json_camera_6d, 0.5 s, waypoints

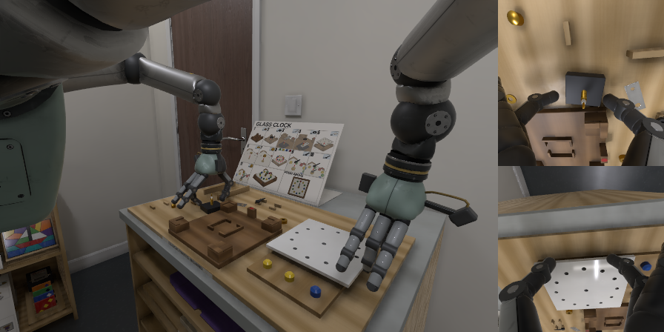R 228 153 419, -10 94 32, -71 16 -69, 72, tips 0 -46 145, 23 103 129, 0 44 147, -23 103 129. L -115 105 717, -4 98 18, 81 -8 58, 59, tips 0 39 137, 23 -102 129, 0 -38 139, -23 -102 129. Base. Camera 303, 0 -98 -22
{"right": {"position": [0.228, 0.153, 0.419], "rotation": [0.698, 0.291, -0.655, -0.710, 0.157, -0.687], "gripper": 0.072, "thumb": [0.000, -0.046, 0.145], "index": [0.023, 0.103, 0.129], "middle": [0.000, 0.044, 0.147], "ring": [-0.023, 0.103, 0.129]}, "left": {"position": [-0.115, 0.105, 0.717], "rotation": [-0.585, -0.169, 0.794, 0.811, -0.079, 0.580], "gripper": 0.059, "thumb": [0.000, 0.039, 0.137], "index": [0.023, -0.102, 0.129], "middle": [0.000, -0.038, 0.139], "ring": [-0.023, -0.102, 0.129]}, "base": [0.000, 0.000, 0.000]}

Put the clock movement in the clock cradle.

{"right": {"position": [0.228, 0.153, 0.418], "rotation": [0.698, 0.291, -0.655, -0.710, 0.158, -0.687], "gripper": 0.072, "thumb": [0.000, -0.045, 0.145], "index": [0.023, 0.103, 0.128], "middle": [0.000, 0.045, 0.146], "ring": [-0.023, 0.103, 0.128]}, "left": {"position": [-0.114, 0.114, 0.722], "rotation": [-0.593, -0.175, 0.786, 0.805, -0.107, 0.583], "gripper": 0.060, "thumb": [0.000, 0.040, 0.138], "index": [0.023, -0.103, 0.129], "middle": [0.000, -0.038, 0.139], "ring": [-0.023, -0.103, 0.129]}, "base": [0.000, 0.000, 0.000]}
